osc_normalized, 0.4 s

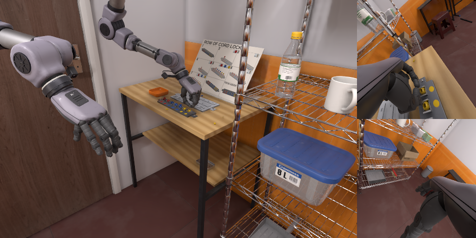R 167 -271 969, 0 0 -100, 100 0 0, 96, tips 15 -12 123, 26 105 124, 5 106 125, -16 106 122, -40 102 103. L 234 285 836, 0 0 -100, -94 34 0, 0, tips 15 -38 108, 21 -51 110, 5 -44 66, -12 -41 59, -27 -39 54. Base. Camera 524 -649 1273, -31 83 -45, 94 34 -1

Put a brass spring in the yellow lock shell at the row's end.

[0.000, 0.000, 0.000, 0.000, 0.000, 0.000, -1.00, 0.000, 0.000, 0.000, 0.000, 0.000, 0.000, 0.000, 0.000, 0.000, 0.000, 0.000, 0.000, 0.000, 0.000, 0.000, 0.001, 0.002, -0.066, 0.000, 0.000, 0.000, 1.00, 0.000, 0.000, 0.000, 0.000, 0.000, 0.000, 0.000, 0.000, 0.000, 0.000, 0.000, 0.000, 0.000, 0.000, 0.000, 0.000, 0.000, 0.000]
